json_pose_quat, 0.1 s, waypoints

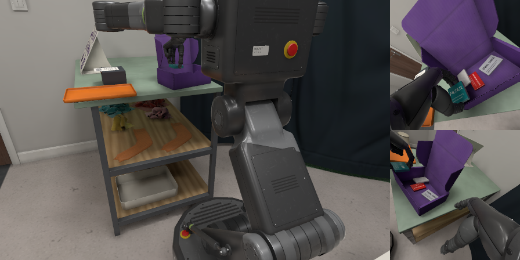R 555 -212 974, -14 15 -98, 76 65 0, 96, tips 15 -12 123, 24 104 125, 6 107 125, -10 40 66, -21 39 59. L 463 97 937, 0 0 -100, -96 -26 0, 47, tips 15 -15 125, 24 -77 126, 6 -78 125, -10 -43 56, -22 -42 51. Base. Camera -611 444 1148, 83 -35 -44, -38 -93 2
{"right": {"position": [0.555, -0.212, 0.974], "rotation": [0.095, -0.414, -0.904, -0.042], "gripper": 0.096, "thumb": [0.015, -0.012, 0.123], "index": [0.024, 0.104, 0.125], "middle": [0.006, 0.107, 0.125], "ring": [-0.010, 0.040, 0.066], "little": [-0.021, 0.039, 0.059]}, "left": {"position": [0.463, 0.097, 0.937], "rotation": [0.001, -0.795, 0.607, 0.002], "gripper": 0.047, "thumb": [0.015, -0.015, 0.125], "index": [0.024, -0.077, 0.126], "middle": [0.006, -0.078, 0.125], "ring": [-0.010, -0.043, 0.056], "little": [-0.022, -0.042, 0.051]}, "base": [0.000, 0.000, 0.000]}

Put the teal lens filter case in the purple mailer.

{"right": {"position": [0.556, -0.212, 0.973], "rotation": [0.098, -0.415, -0.903, -0.045], "thumb": [0.015, -0.011, 0.123], "index": [0.024, 0.106, 0.124], "ring": [-0.010, 0.040, 0.065]}, "left": {"position": [0.479, 0.067, 0.937], "rotation": [0.000, -0.795, 0.607, 0.001], "gripper": 0.033, "thumb": [0.016, -0.029, 0.122], "index": [0.023, -0.071, 0.124], "middle": [0.006, -0.071, 0.123], "ring": [-0.010, -0.044, 0.055]}, "base": [0.000, 0.000, 0.001]}
